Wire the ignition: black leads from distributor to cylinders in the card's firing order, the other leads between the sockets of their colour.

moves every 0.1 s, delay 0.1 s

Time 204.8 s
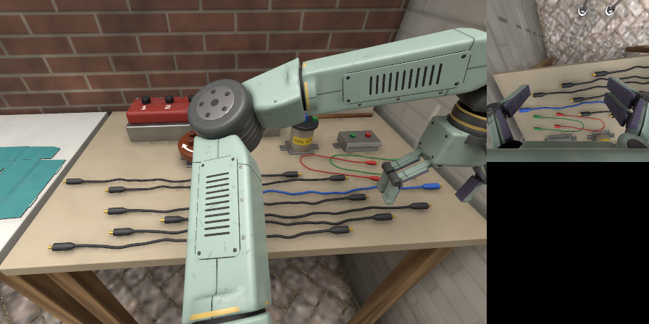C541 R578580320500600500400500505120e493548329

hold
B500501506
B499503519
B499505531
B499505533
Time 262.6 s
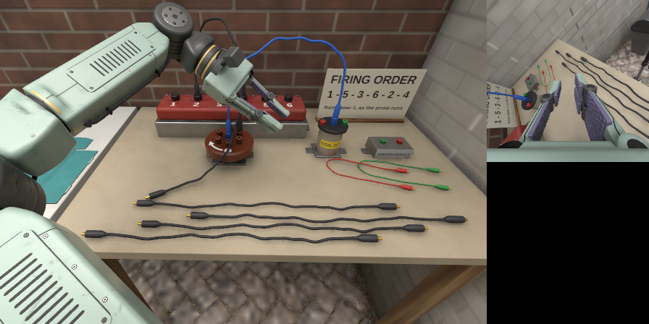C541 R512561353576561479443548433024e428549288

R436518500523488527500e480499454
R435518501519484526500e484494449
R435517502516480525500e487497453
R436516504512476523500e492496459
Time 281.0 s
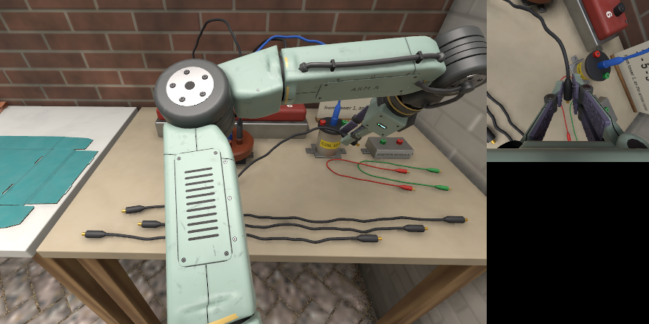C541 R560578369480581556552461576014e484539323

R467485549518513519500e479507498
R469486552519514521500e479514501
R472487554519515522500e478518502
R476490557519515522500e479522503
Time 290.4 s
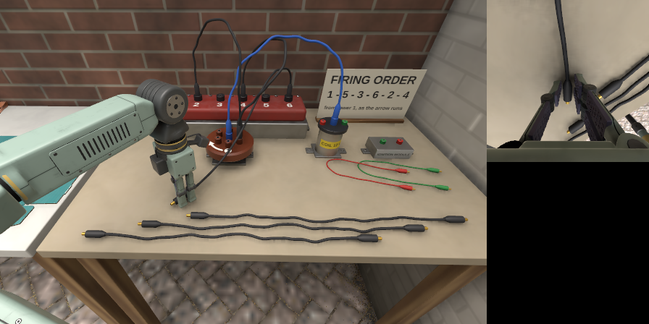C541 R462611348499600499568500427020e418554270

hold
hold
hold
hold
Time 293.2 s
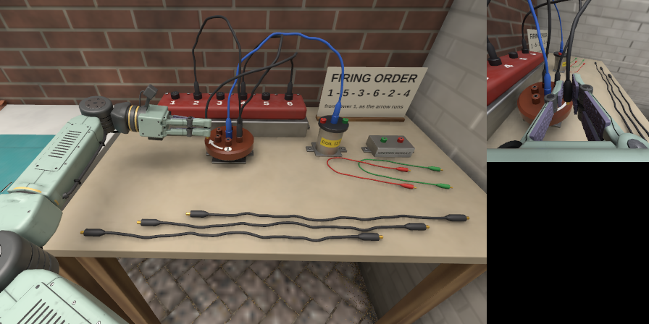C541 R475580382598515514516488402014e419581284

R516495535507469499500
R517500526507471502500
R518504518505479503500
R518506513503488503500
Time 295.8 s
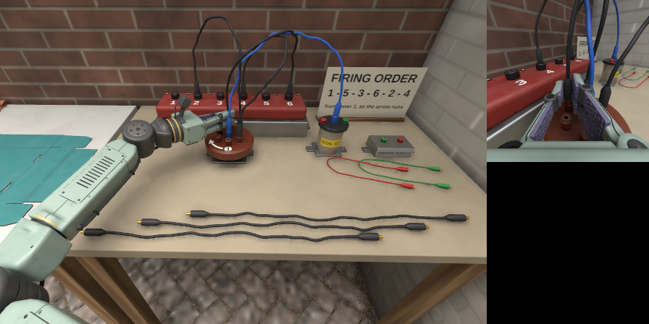C541 R487586400579509560560501420014e416589276

R503499498499501500500
R504494498
R503489498
R503485498
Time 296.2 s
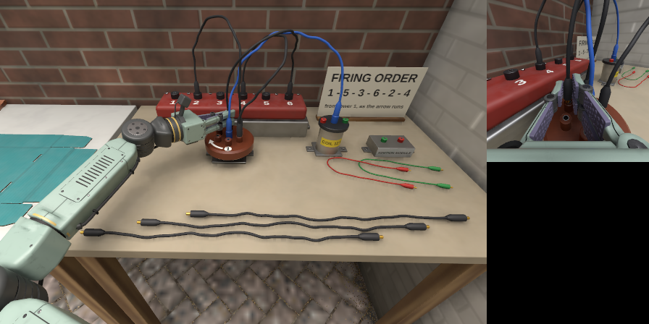C541 R487586400580510560560501420014e416588276

R503489498
hold
hold
hold
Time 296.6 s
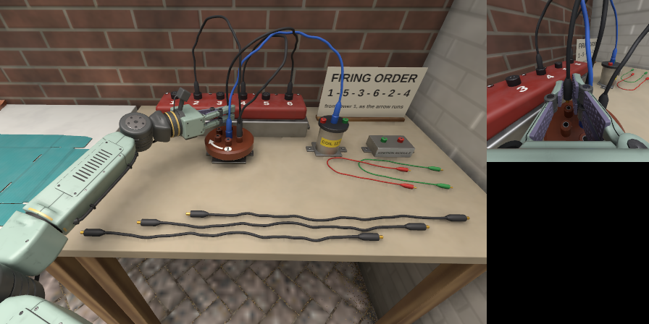C541 R487582400580510559560501420014e416586276

R502504499499500499500
R503509498498500499500
R503512498498500500500
R504512498
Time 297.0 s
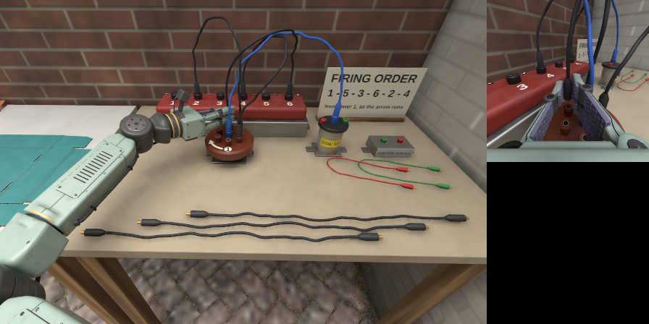C541 R487584400580510560560499420014e416587277

R504511498
R504512498
R504510498
hold
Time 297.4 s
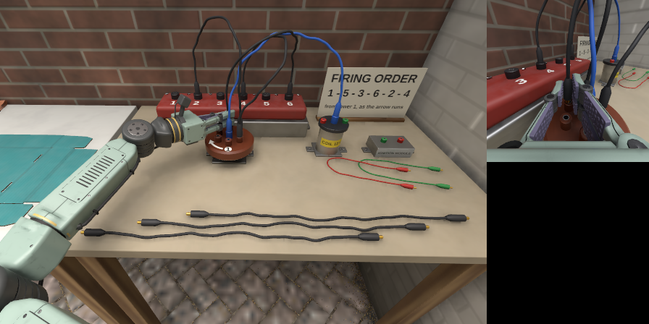C541 R487586400579509560561499420014e416589276

hold
R504502499
R504496499e499487500
R504491498e499487500
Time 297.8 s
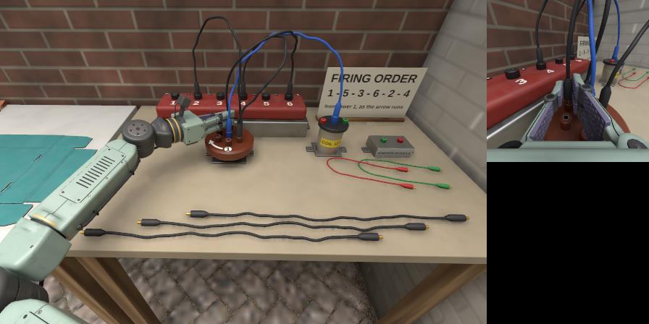C541 R487586400579510560560499420014e416589276

R504487498e500490502
R504490498
hold
hold
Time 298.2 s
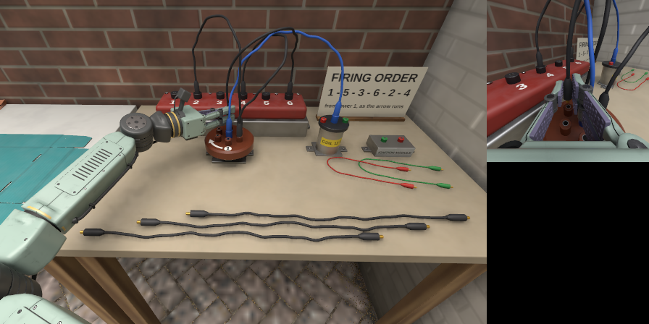C541 R487583400580511560560499420014e416585276

R502501498
R502504498
R502507498
R503510498500501500500
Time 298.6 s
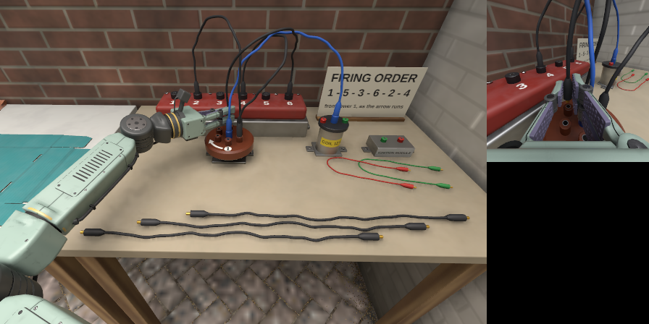C541 R487583400579510560560499420014e416585276

R503511498
R504512498
hold
hold
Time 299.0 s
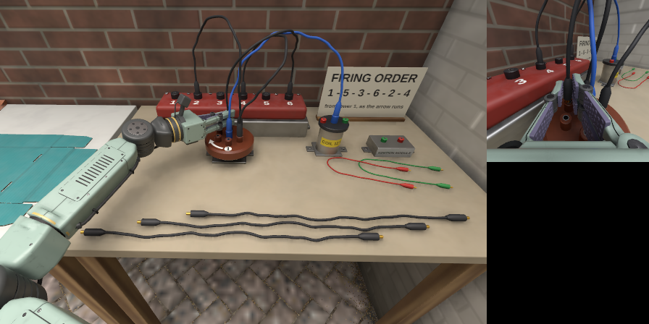C541 R487586400579509560560499420014e416588277

hold
R504501498
R504495498
R504490498
R504486498
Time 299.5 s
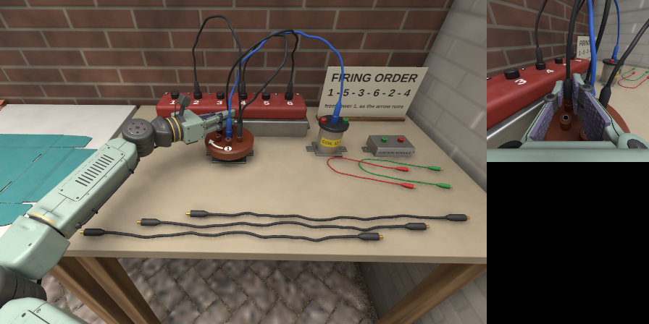C541 R487586400580510560560499420014e416587276

R504489498
hold
hold
hold
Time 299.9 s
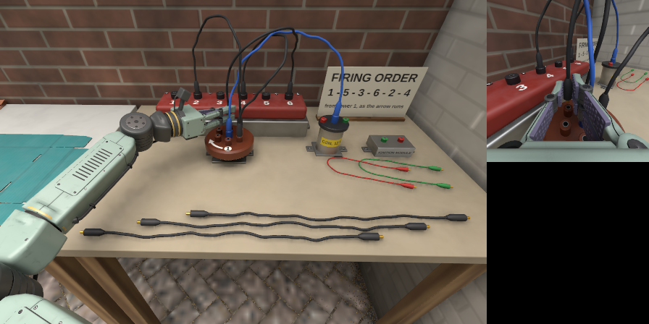C541 R487582400580510559560499420014e416585276

R502502498
R502506498499500501500
R502510498
R503511498
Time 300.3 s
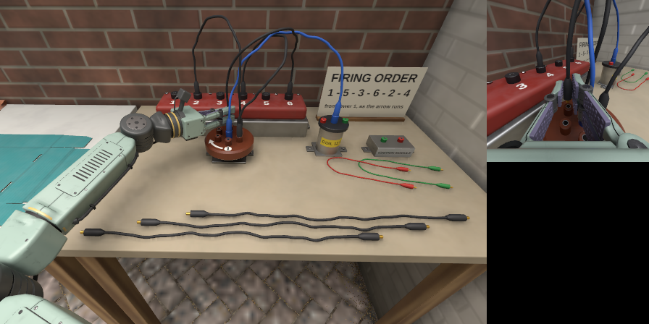C541 R487583400579511560560499420014e416585277

R504511498
R504511498
R504509498
hold
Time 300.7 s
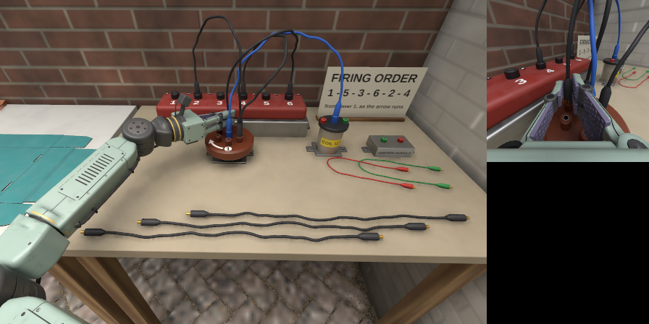C541 R487586401579510560561500420014e416587277

hold
R504502498
R504496498
R504491498
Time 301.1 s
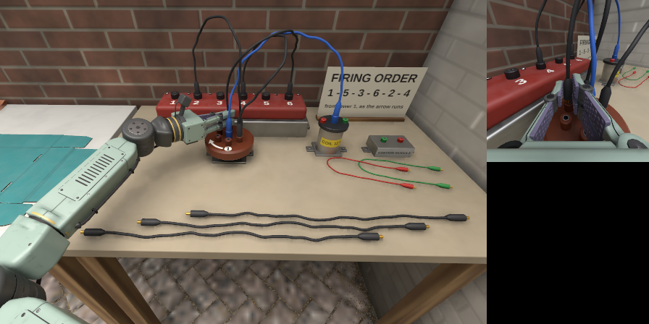C541 R487586400579511560560500420014e416588276

R504486498
hold
R503494498
hold
